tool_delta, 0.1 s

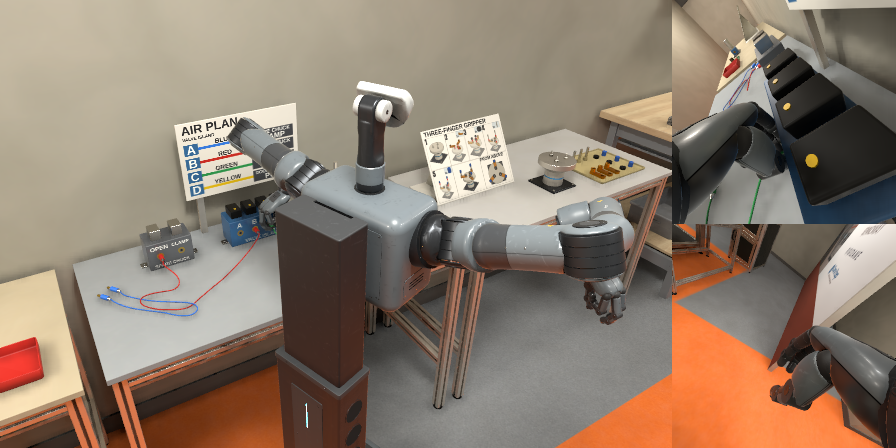R 605 821 966, 4 100 3, 45 1 -89, 30, tips 17 23 123, 26 70 124, 6 70 124, -13 40 66. L -233 1015 1664, 0 100 4, 83 -3 55, 8, tips 16 -34 124, 25 -59 125, 6 -59 124, -14 -43 56. Base. Camera 1075, 0 52 85, 100 0 0

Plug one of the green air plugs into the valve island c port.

R500499500500500500501t500499500i500500500r500500500 L497500499499500501492t504473489i499515494m500512494r500500500
